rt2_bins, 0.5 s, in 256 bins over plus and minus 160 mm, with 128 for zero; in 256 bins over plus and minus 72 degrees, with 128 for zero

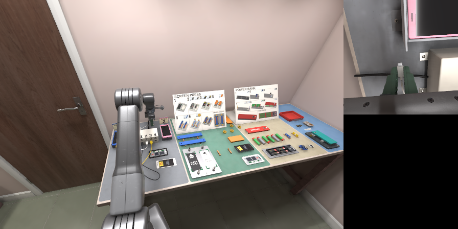R 677 -340 854, 0 0 -100, -95 31 0, 11. Base. Camera -92 -48 1516, 70 -43 -58, -52 -85 0

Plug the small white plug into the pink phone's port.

0 86 134 184 128 128 170 255 128 128 128
